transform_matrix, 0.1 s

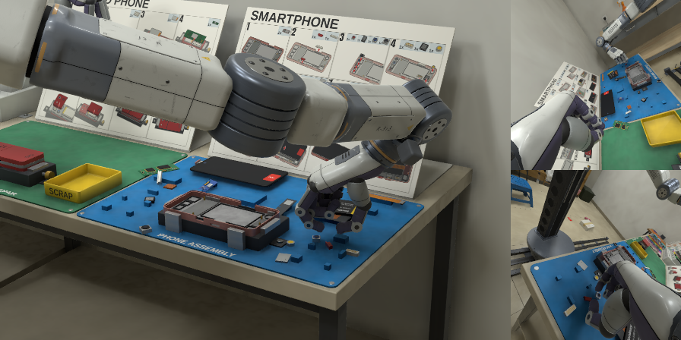R 459 -534 20, -2 9 -100, -26 96 9, 7, tips 18 31 107, 18 63 108, 6 43 74, -10 40 66, -22 39 59. L 665 -38 227, -5 -20 -98, -3 98 -20, 0, tips 14 -39 123, 21 -48 125, 4 -49 124, -12 -51 122, -28 -53 110. Base. Camera -652 -806 561, 88 31 -36, 32 -95 -1
right matrix: -0.966 -0.259 -0.021 0.459 -0.260 0.961 0.091 -0.534 -0.003 0.094 -0.996 0.020; gripper: 0.007; thumb: 0.018 0.031 0.107; index: 0.018 0.063 0.108; middle: 0.006 0.043 0.074; ring: -0.010 0.040 0.066; little: -0.022 0.039 0.059
left matrix: -0.998 -0.028 -0.050 0.665 -0.017 0.980 -0.200 -0.038 0.054 -0.198 -0.979 0.227; gripper: 0.000; thumb: 0.014 -0.039 0.123; index: 0.021 -0.048 0.125; middle: 0.004 -0.049 0.124; ring: -0.012 -0.051 0.122; little: -0.028 -0.053 0.110
base: 0.000 0.000 0.000

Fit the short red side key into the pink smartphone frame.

right matrix: -0.963 -0.269 -0.021 0.460 -0.270 0.959 0.088 -0.534 -0.003 0.091 -0.996 0.010; index: 0.018 0.062 0.108; ring: -0.010 0.040 0.065; little: -0.021 0.039 0.059
left matrix: -0.998 -0.028 -0.049 0.664 -0.017 0.980 -0.200 -0.038 0.054 -0.199 -0.978 0.227; thumb: 0.014 -0.042 0.122; index: 0.022 -0.050 0.125; little: -0.028 -0.052 0.110
